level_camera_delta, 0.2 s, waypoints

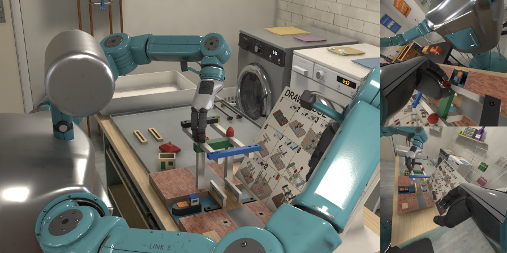R 217 380 711, -35 93 15, 40 0 92, 32, tips 15 23 124, 21 70 125, 4 70 125. L 32 485 1088, 0 100 1, 21 -1 98, 23, tips 15 -28 124, 21 -65 125, 4 -66 125. Base. Camera 673, 0 39 92, 100 -1 0

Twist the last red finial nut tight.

R500500500500500500499t500500500i500499500m500500500 L499499499500447499500t500500500i500500500m500500500
